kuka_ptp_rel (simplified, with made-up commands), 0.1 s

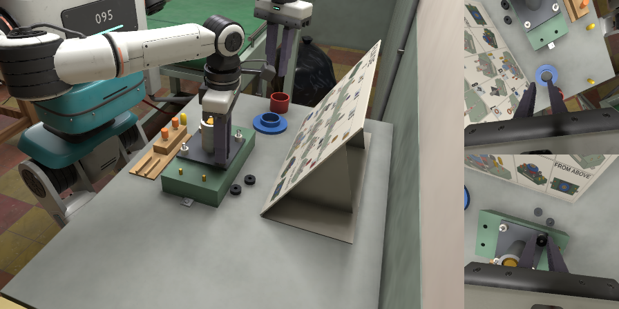R joints 101 13 -97 82 -79 87 -132, 482 -22 92, 0 0 -100, 34 -94 0, 24. L joints 122 45 -108 94 -67 93 -52, 470 239 189, 0 -1 -100, -99 15 0, 28. Torso joints 328. Base. Camera 836 -555 577, -42 68 -61, 84 54 2

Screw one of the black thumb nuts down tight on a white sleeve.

R: PTP_REL {A1 0.10, A2 -0.01, A3 -0.14, A4 0.01, A5 0.10, A6 -0.10, A7 2.96}
R: GRIP(0.0)
